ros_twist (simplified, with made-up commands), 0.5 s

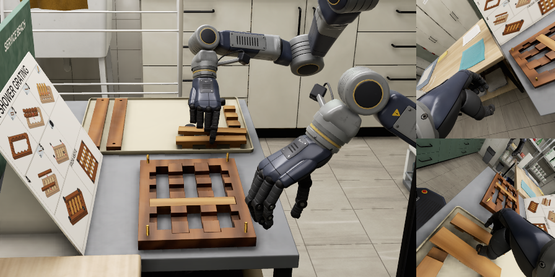R 395 -267 915, 0 0 -100, 15 99 0, 30, tips 15 16 124, 15 78 125, 6 43 74, -10 40 67, -22 39 60. L 418 308 1025, 0 0 -100, -100 0 0, 41, tips 15 -19 124, 21 -75 125, 4 -75 125, -12 -75 122, -27 -78 109. Base. Camera 733 1140 1545, -21 -89 -41, -98 22 2

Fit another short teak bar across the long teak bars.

right_twist: {linear: {x: 0.001, y: 0.003, z: 0.002}, angular: {x: 0.00, y: 0.00, z: 0.00}}
right_gripper: {position: 0.031}
right_thumb: {thumb_x: 0.000, thumb_y: 0.000, thumb_z: 0.000}
right_index: {index_x: 0.000, index_y: 0.000, index_z: 0.000}
right_middle: {middle_x: 0.000, middle_y: 0.000, middle_z: 0.000}
right_ring: {ring_x: 0.000, ring_y: 0.000, ring_z: 0.000}
right_little: {little_x: 0.000, little_y: 0.000, little_z: 0.000}
left_twist: {linear: {x: 0.000, y: 0.000, z: 0.000}, angular: {x: 0.00, y: 0.00, z: 0.00}}
left_gripper: {position: 0.041}
left_thumb: {thumb_x: 0.000, thumb_y: 0.000, thumb_z: 0.000}
left_index: {index_x: 0.000, index_y: 0.000, index_z: 0.000}
left_middle: {middle_x: 0.000, middle_y: 0.000, middle_z: 0.000}
left_ring: {ring_x: 0.000, ring_y: 0.000, ring_z: 0.000}
left_little: {little_x: 0.000, little_y: 0.000, little_z: 0.000}
cmd_vel: {linear: {x: 0.000, y: 0.000}, angular: {z: 0.000}}
